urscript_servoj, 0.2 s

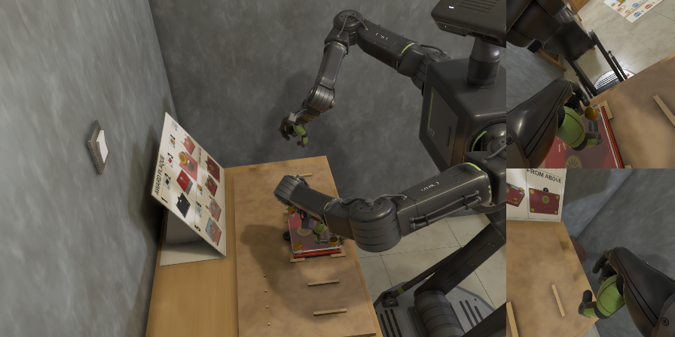R joints 113 55 -126 124 -122 87 -58, 442 -303 130, 1 0 -100, 64 -77 1, 21, tips 17 22 106, 17 72 108, 7 43 74, -10 41 65, -21 39 60. L joints 84 19 -104 80 -59 89 63, 386 71 44, -1 1 -100, 100 10 0, 17, tips 17 -25 107, 17 -69 108, 6 -43 75, -10 -40 66, -21 -39 59. Torso joints 427. Base. Camera 550 970 992, 2 -80 -59, -99 6 -11
servoj([1.9727, 0.9544, -2.2000, 2.1629, -2.1252, 1.5220, -1.0059]) # right
rq_move(200) # right
set_thumb([0.017, 0.022, 0.106]) # right
set_index([0.017, 0.072, 0.108]) # right
set_middle([0.007, 0.043, 0.074]) # right
set_ring([-0.010, 0.041, 0.065]) # right
set_little([-0.021, 0.039, 0.060]) # right
servoj([1.4609, 0.3325, -1.8198, 1.4026, -1.0371, 1.5585, 1.0948]) # left
rq_move(211) # left
set_thumb([0.017, -0.025, 0.107]) # left
set_index([0.017, -0.069, 0.108]) # left
set_middle([0.006, -0.043, 0.075]) # left
set_ring([-0.010, -0.040, 0.066]) # left
set_little([-0.021, -0.039, 0.059]) # left
set_torso([0.427])
set_base([0.000, 0.000, 0.0000])

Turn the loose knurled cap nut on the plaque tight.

servoj([1.9671, 0.9538, -2.2027, 2.1613, -2.1311, 1.5186, -1.0024]) # right
set_index([0.016, 0.072, 0.108]) # right
set_middle([0.007, 0.044, 0.073]) # right
set_ring([-0.010, 0.041, 0.066]) # right
servoj([1.4204, 0.4705, -1.7698, 1.4956, -1.0213, 1.3527, 1.4148]) # left
rq_move(210) # left
set_torso([0.429])
